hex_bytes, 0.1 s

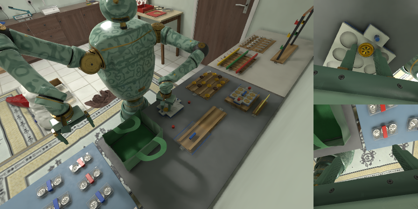R -367 526 343, 0 100 0, -73 0 -68, 110. L 21 716 633, 0 100 0, -89 0 45, 37. Base. Camera 741, -4 73 68, 100 6 0

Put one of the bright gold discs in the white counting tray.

80080080080080080000079179F7937FD7FE7F3A8D800800800
